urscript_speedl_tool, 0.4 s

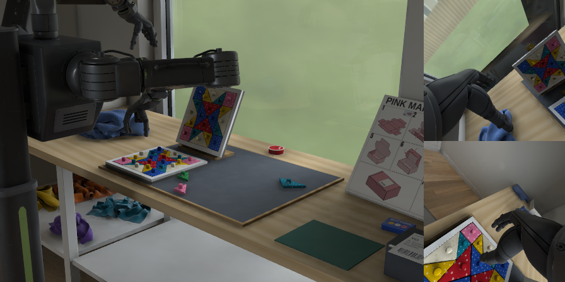R -234 502 1729, 0 100 1, -83 0 56, 57, tips 12 5 104, 20 74 105, 5 74 105, -9 34 55, -18 34 48. L -228 260 1939, 0 100 0, -71 0 -71, 81, tips 13 10 103, 18 -89 104, 3 -90 105, -11 -90 102, -24 -88 86. Base. Camera 624, 0 29 96, 100 0 0

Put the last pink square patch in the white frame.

speedl(in_tool([-0.139, -0.174, -0.142, 0.00, -0.01, 0.50]), a=5) # right
rq_move(65) # right
set_thumb([0.000, 0.000, 0.000]) # right
set_index([0.000, 0.000, 0.000]) # right
set_middle([0.000, 0.000, 0.000]) # right
set_ring([0.000, 0.000, 0.000]) # right
set_little([-0.001, -0.003, 0.003]) # right
speedl(in_tool([0.002, 0.000, 0.000, 0.00, 0.00, 0.00]), a=5) # left
rq_move(0) # left
set_thumb([0.000, 0.000, 0.000]) # left
set_index([0.000, 0.000, 0.000]) # left
set_middle([0.000, 0.000, 0.000]) # left
set_ring([0.000, 0.000, 0.000]) # left
set_little([0.000, 0.000, 0.000]) # left
set_base([0.000, 0.000, 0.000])
